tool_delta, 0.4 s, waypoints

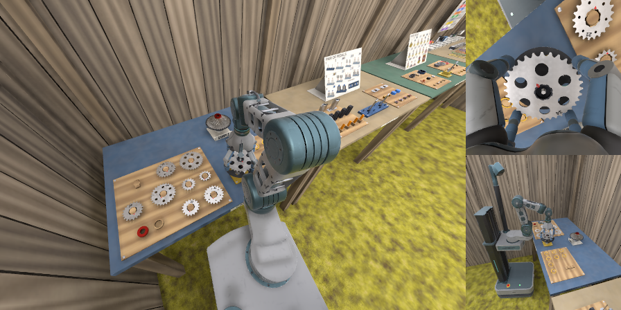R 34 560 454, 0 100 0, -66 0 75, 135, tips 0 -77 158, 77 0 158, 0 77 158, -77 0 158. Base. Camera 673, 0 76 65, 100 0 0

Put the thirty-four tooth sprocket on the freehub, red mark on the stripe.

R500500506500500500485t500504500i493499501m499493501r508499501 B500500500
